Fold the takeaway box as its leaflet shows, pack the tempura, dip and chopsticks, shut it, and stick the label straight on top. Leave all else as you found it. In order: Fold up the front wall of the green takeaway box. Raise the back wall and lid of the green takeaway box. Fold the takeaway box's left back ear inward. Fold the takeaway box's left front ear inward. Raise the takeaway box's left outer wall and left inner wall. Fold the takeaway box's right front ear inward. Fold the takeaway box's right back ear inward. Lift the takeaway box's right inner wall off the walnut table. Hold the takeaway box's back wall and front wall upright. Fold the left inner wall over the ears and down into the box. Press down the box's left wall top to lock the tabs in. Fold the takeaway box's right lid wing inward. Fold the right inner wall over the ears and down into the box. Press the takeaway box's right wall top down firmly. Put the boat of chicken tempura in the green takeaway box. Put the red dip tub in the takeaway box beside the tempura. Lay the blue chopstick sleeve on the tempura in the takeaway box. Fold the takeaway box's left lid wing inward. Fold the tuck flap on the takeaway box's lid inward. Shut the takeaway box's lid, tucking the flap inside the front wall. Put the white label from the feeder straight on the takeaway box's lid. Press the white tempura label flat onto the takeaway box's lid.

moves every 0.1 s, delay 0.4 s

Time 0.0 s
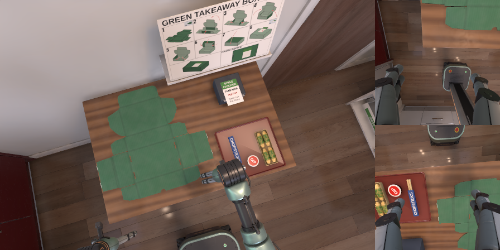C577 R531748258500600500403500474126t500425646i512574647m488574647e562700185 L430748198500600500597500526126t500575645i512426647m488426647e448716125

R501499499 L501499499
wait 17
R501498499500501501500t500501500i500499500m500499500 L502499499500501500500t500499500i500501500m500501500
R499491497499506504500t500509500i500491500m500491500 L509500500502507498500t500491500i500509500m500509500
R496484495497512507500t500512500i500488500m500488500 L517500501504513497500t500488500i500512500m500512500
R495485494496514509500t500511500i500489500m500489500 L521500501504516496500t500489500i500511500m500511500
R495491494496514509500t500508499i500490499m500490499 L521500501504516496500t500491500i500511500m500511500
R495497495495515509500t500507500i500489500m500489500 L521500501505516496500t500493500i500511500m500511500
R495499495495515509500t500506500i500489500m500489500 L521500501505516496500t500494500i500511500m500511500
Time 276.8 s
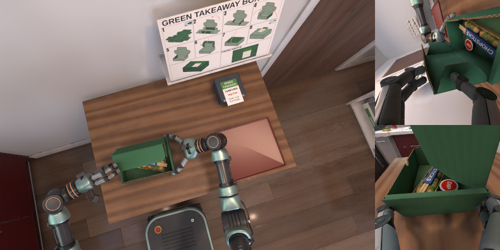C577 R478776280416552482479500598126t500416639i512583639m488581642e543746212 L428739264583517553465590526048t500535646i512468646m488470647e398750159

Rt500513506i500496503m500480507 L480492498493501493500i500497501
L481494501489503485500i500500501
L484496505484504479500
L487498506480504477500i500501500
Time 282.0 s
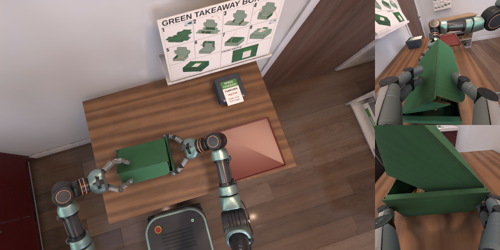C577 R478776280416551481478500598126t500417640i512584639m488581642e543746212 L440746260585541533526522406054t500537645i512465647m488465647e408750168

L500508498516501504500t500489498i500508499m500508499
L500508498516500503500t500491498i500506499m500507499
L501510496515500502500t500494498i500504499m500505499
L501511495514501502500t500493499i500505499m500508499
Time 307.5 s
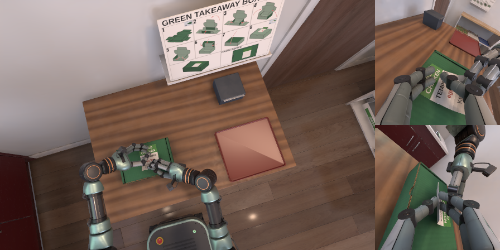C577 R462759265409535522484421560000t500495645i512509646m488506646e535753176 L454761281576554537558472424010t500514646i512487647m488487647e425735181

L500502499
L500503498
L500503498
L500504498
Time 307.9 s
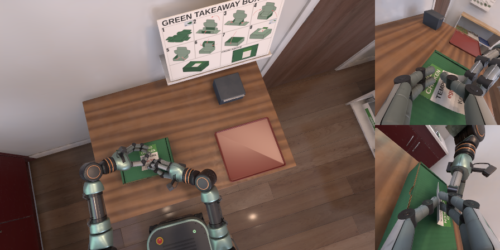C577 R462759265409535522484421560000t500495645i512509646m488506646e535753176 L454761281575554538558472424010t500514646i512487647m488487647e425735181

Lm500498501
Lm500497501
hold
Lm500496501
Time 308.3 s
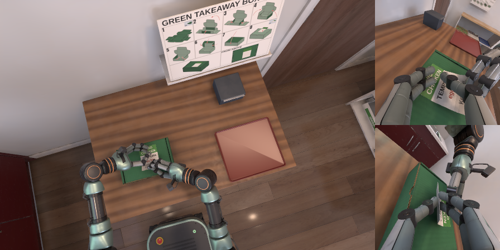C577 R462759265409535522484421560000t500495645i512509646m488506646e535753176 L454762281575553538558472424009t500514646i512487647m488489646e425735181

hold
Rt500509496i500493497m500490495 Lm500495502
R500498501t500503499i500498499m500497499
R500496501t500499500i500501500m500501500 Lm500495502
R499496502t500498500i500502500m500502500 Lm500494502
R499496502t500497500i500503500m500503500
R499496502t500495500i500504500m500505500
R499497501t500490500i500507500m500507500
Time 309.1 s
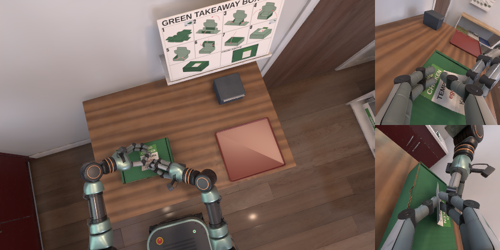C577 R462759265409535522484421560000t500495645i512510646m488506646e535753177 L454762281575553538558472423009t500514646i512487647m488489646e425735181

R500498501t500489500i500504500
Rt500490500i500501500 Lm500493503
Rt500493500i500499501
R500499498
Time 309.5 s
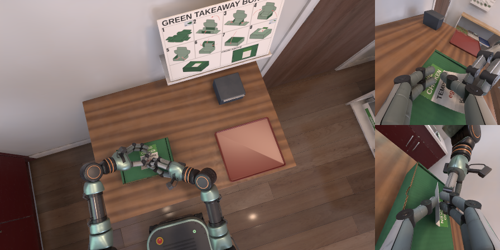C577 R462757266409535522484421560001t500492645i512512646m488509647e535753178 L454762281575553538558472423009t500514646i512487647m488488646e425735181

R501499496t500499500 Lm500492503
R502499493
R503498490t500502500
R504498489t500503500
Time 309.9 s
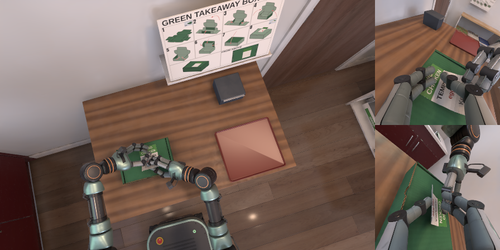C577 R462757267409535522484421560017t500481645i512516646m488515647e535752178 L454762281576553538558472423009t500514646i512487647m488488646e425735181

R503497492t500504500 Lm500488504
Rt500504500
L500503499m500487504
Rt500503499 Lm500486504
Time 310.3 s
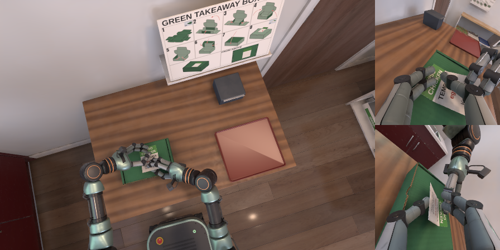C577 R462757265409535522484421560019t500479646i512515647m488515647e536753176 L454762281576553538558472423008t500514646i512487647m488491646e425735180

Lm500485504
Rt500502499
Rt500502499 L500505499m500484504
L500506499
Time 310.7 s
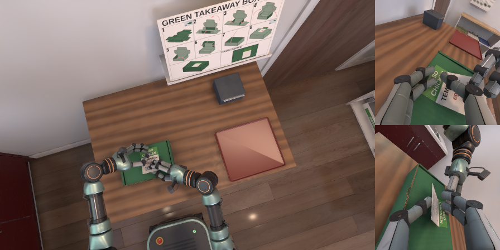C577 R463757263409535522484421559015t500483646i512515647m488515647e536754175 L454762281576553538558472424008t500514646i512487647m488491646e425735180

Lm500483504
L500507499
Lm500482505
hold
Lm500481505
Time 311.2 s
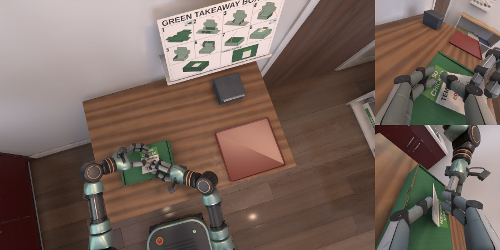C577 R463757263409535522484421560014t500484645i512515647m488515647e536754175 L454762281576553538558472423008t500514646i512487647m488490646e425735180

Rt500500501 Lm500480505
Rt500499501
Lm500480505
hold
hold
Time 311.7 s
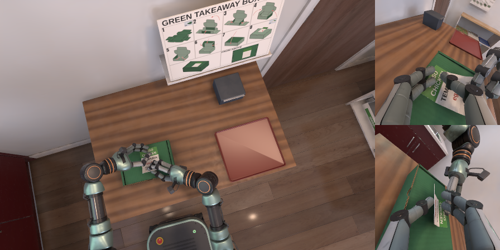C577 R463756262409535522484421560013t500485645i512515647m488515647e536753175 L454762281576553538558473423009t500514646i512487647m488489646e425735181

R500500500498500500500 Lm500479505
R501500499495500499500
R501500498494500498500
R500500498494500498500 Lm500478506
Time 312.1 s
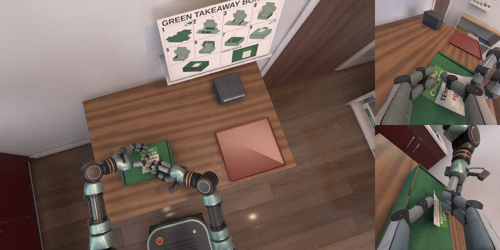C577 R463756262409535522484421560013t500484646i512515647m488515647e536753175 L455762281576553538558473423009t500514646i512487647m488489646e425735181

R500500498494500499500
R500499498495500499500
R501499498495500498500 Lm500477506
R501500499494500498500 L499508500
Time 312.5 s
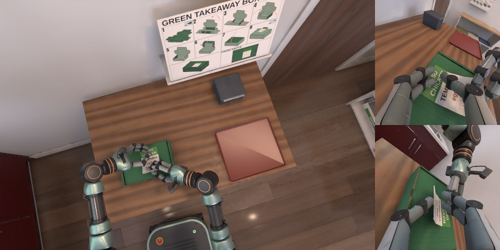C577 R464757262409537520483425564014t500484646i512515647m488515647e536753176 L455762281576553538558472423009t500514646i512487647m488489646e425735181

R500500499494500499500
R500500498494500499500 Lm500477505
R500500498495500499500 Lm500476505
R500500499495500499500
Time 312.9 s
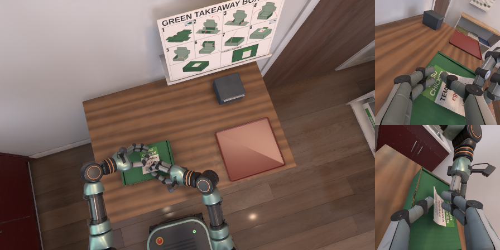C577 R464757261410541516481432571014t500484646i512515647m488515647e536753177 L454762281576553538558472423009t500514646i512487647m488488646e425735181

R500500499
Lm500475505
hold
hold
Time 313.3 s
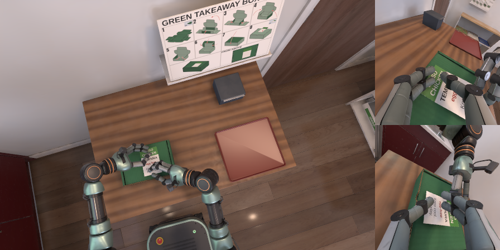C577 R464757260411543513481438576014t500484646i512515647m488515647e535753178 L454762281576553538558472423009t500514646i512487647m488488646e425735181

Lm500474505
R500500501
R500501502
hold
Lm500473505
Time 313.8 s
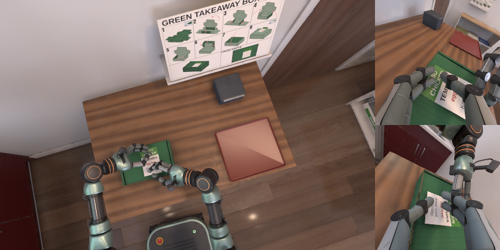C577 R464757259411544512480439577014t500484646i512515647m488515647e535752179 L454762281576553538558472423009t500514646i512487647m488488646e425735181

R499500501
hold
R501500501t500497500i500502500m500503500 L499507500
R515496497499500499500t500489500i500511500m500511500 L499502500m500473505
R532491494498500499500t500487500i500513500m500513500 L500497499m500473505
R541489495495501499500 L504496492
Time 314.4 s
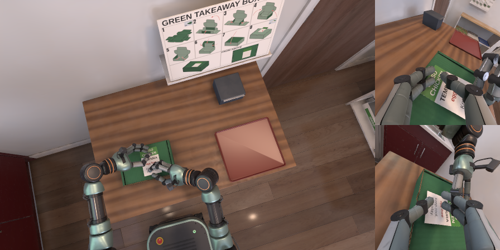C577 R464757260411544512480439577014t500484646i512515647m488515647e535752179 L455762281576553538558472423009t500514646i512487647m488488646e425735181

R543491498492501499500 L509497484m500483503
R543492502488502498500 L511498480499501500500m500495501
R543493505486502498500 L510500479498501500500
R542494506485502498500 L508504482m500508499
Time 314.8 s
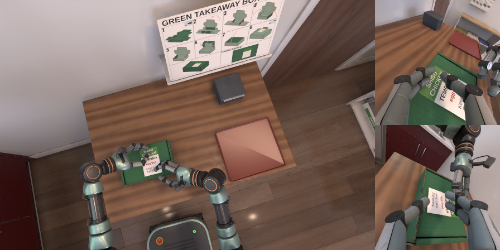C577 R473755259412545511480441579033t500474646i512525647m488524647e542753179 L454760280576554538558472424016t500514646i512487647m488475650e425735181

R543494506485502497500 L506506484m500512498
R543494506485503497500 L504510488m500515498
R541494506486503497500 L502512491m500516497
R526497504490502498500 L501511494m500517497
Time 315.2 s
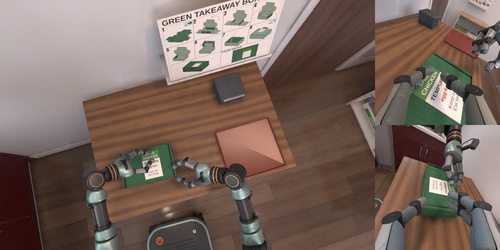C577 R492752260413549505481457588040t500471646i512528647m488528647e563749184 L458759273575554537558472423022t500514646i512487647m488464651e429740175

R508499501 Lm500514497
Lm500511498
R499499499 Lm500506498
hold
